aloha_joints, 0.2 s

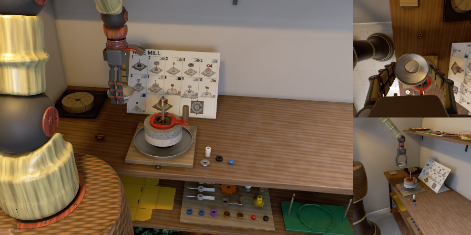R joints 15 16 35 89 0 40 -93, 576 -145 261, 0 0 -100, 98 -21 0, 95. Torso joints 397. Base. Camera -502 -225 840, 84 -9 -54, -11 -99 1
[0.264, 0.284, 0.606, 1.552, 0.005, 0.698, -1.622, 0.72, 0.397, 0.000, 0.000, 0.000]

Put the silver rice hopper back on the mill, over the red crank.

[0.347, 0.316, 0.572, 1.498, -0.003, 0.756, -1.698, 0.65, 0.397, 0.000, 0.000, 0.000]
